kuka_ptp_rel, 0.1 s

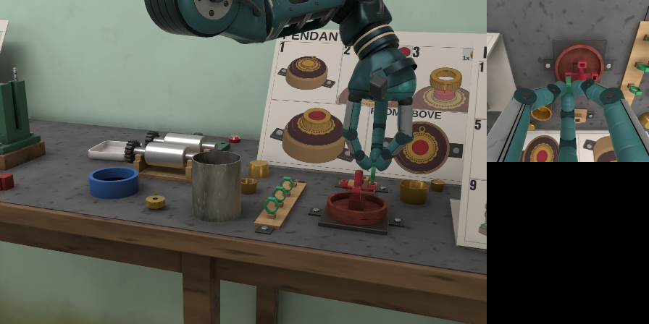R joints 19 28 71 -40 -93 -100, 494 -216 97, 0 0 -100, 23 97 0, 4, tips 0 -10 153, 11 6 153, -7 4 152. Torso joints 795. Base. Camera -237 -468 317, 80 53 -29, 56 -83 1

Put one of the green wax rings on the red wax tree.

PTP_REL {A1 -0.01, A2 -0.02, A3 -0.23, A4 0.00, A5 0.19, A6 0.17}
GRIP(0.0)
